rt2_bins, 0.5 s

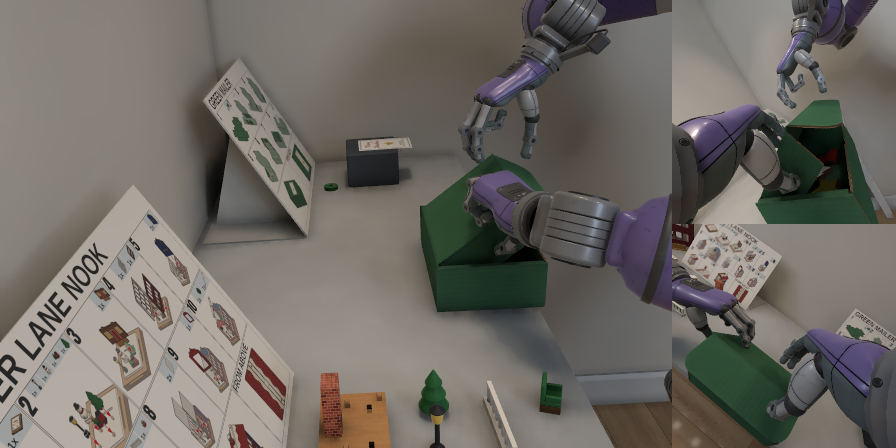R 470 -77 961, 5 9 -99, 98 16 7, 61, tips 15 8 124, 24 85 126, 7 85 125, -10 40 66. L 514 50 897, 15 -62 -77, -29 71 -64, 53, tips 15 -12 124, 24 -81 126, 6 -79 125, -10 -41 65. Base. Camera 707 864 1273, 2 -92 -40, -100 1 -7

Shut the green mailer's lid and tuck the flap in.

0 128 152 110 112 144 93 93 128 128 128 128 128 128 128 128 128 128 128 128 130 133 130 128 128 128 120 128 128 128 128 128 128 128 128 128 128 128 128 128 128 128
